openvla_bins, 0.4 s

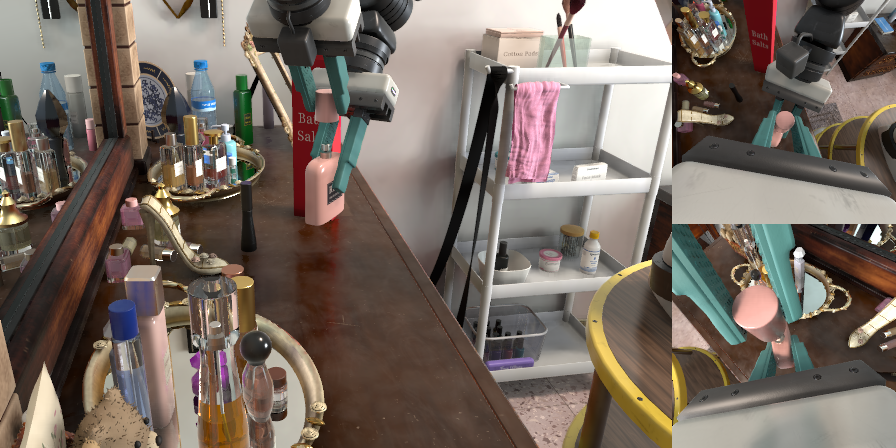R -11 -57 806, -27 95 -15, -89 -18 41, 25. L -11 -151 758, 17 51 84, 96 12 -27, 28. Camera 1305, 1 -92 -40

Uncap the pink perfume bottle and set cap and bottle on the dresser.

128 128 128 128 128 128 0 130 130 127 128 127 127 0
